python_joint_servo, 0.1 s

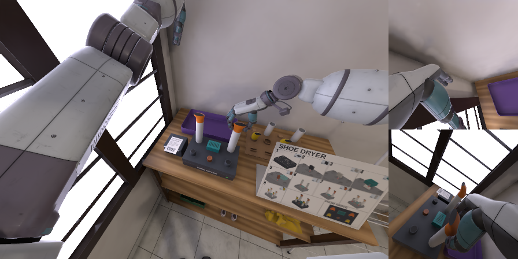R joints 108 70 -105 117 103 -46 -27, 572 -245 263, 1 -1 -100, 41 91 0, 43, tips 22 25 153, 34 88 155, 9 89 155. L joints 106 -5 -36 29 22 -101 13, 924 47 549, -26 22 -94, -96 -4 26, 119, tips 21 14 152, 30 -130 154, 6 -130 154. Torso joints 551. Base. Camera 132 -4 712, 69 -3 -72, -5 -100 0
right.servo_j([1.880, 1.219, -1.841, 2.033, 1.801, -0.811, -0.469])
right.gripper.move(0.043)
right.move_thumb(0.022, 0.025, 0.153)
right.move_index(0.034, 0.088, 0.155)
right.move_middle(0.009, 0.089, 0.155)
left.servo_j([1.848, -0.083, -0.625, 0.499, 0.377, -1.759, 0.228])
left.gripper.move(0.119)
left.move_thumb(0.021, 0.014, 0.152)
left.move_index(0.030, -0.130, 0.154)
left.move_middle(0.006, -0.130, 0.154)
torso.move(0.551)
base.move(0.000, 0.000, 0.000)

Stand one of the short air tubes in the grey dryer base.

right.servo_j([1.904, 1.224, -1.812, 2.041, 1.819, -0.852, -0.454])
right.gripper.move(0.061)
right.move_thumb(0.022, 0.016, 0.153)
right.move_index(0.034, 0.098, 0.155)
right.move_middle(0.009, 0.099, 0.155)
left.servo_j([1.846, -0.081, -0.625, 0.505, 0.377, -1.762, 0.229])
left.move_thumb(0.021, 0.013, 0.152)
